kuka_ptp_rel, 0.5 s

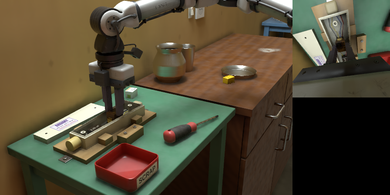R joints 22 108 -101 92 -72 79 -24, 747 214 837, 0 0 -100, -100 0 0, 27. Torso joints 534. Base. Camera 243 770 1179, 54 -75 -39, -82 -57 -3

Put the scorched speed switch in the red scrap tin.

PTP_REL {A1 0.16, A2 1.28, A3 1.40, A4 -0.58, A5 1.39, A6 1.60, A7 -0.47}
GRIP(0.0)
